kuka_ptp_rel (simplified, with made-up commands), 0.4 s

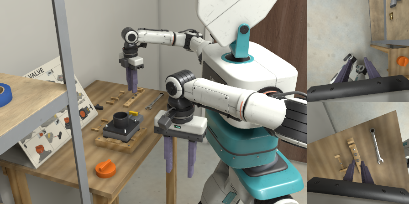R joints 131 101 -120 106 86 -102 -18, 319 -535 61, 0 0 -100, -41 91 0, 22. L joints 143 56 -122 127 -60 85 -64, 330 230 168, 0 0 -100, 81 -58 0, 50. Torso joints 321. Base. Camera 583 1008 804, -20 -86 -46, -97 24 -2

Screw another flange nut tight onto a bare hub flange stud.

R: PTP_REL {A1 -0.96, A2 0.03, A3 -0.86, A4 -0.02, A5 -0.34, A6 1.75, A7 -1.03}
L: PTP_REL {A1 -0.03, A2 -0.05, A3 0.00, A4 -0.05, A5 0.01, A6 -0.01, A7 -0.01}
